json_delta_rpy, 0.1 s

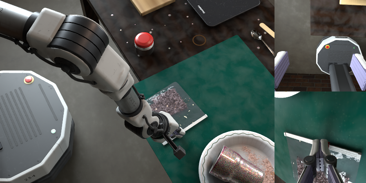R 506 -619 25, 53 -1 -85, -84 -12 -52, 0. L 563 248 252, 0 0 -100, 0 -100 0, 96. Camera 203 -1034 1138, 20 46 -86, 88 -47 -5

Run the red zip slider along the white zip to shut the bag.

{"right": {"position": {"x": 7.6, "y": 0.4, "z": -0.1}, "grip": 0.01}}
